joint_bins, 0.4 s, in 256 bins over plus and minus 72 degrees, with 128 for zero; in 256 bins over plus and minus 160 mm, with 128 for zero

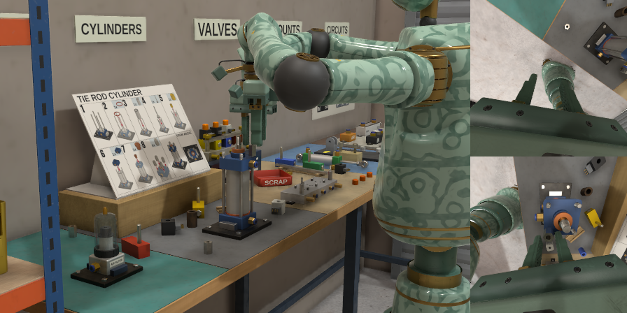R joints 104 9 -98 86 131 -101 18, 457 11 229, 1 0 -100, 100 -1 1, 25. L joints 94 62 -73 126 146 -130 118, 366 263 285, 0 -1 -100, 12 -99 1, 44. Torso joints 385. Base. Camera -17 1530 506, 32 -93 -20, -95 -33 0

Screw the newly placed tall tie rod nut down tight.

117 129 142 128 124 112 60 58 128 128 128 128 128 128 128 102 128 128 128 128
